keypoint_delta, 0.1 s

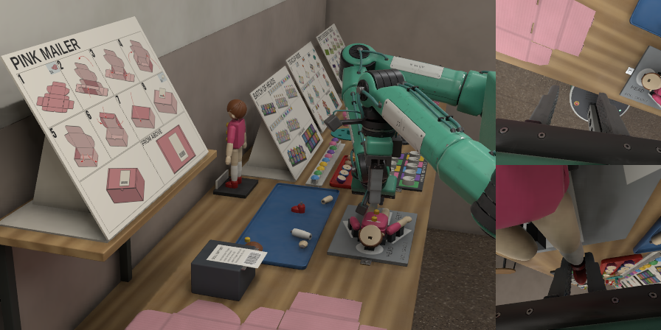R 355 728 1729, 21 71 68, -96 0 29, 19. L 256 517 1273, 1 100 0, 11 0 99, 54. Base. Camera 773, 0 34 94, 100 -1 0

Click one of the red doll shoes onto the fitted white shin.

R498500495483500505518500494 L500500500 B500500500
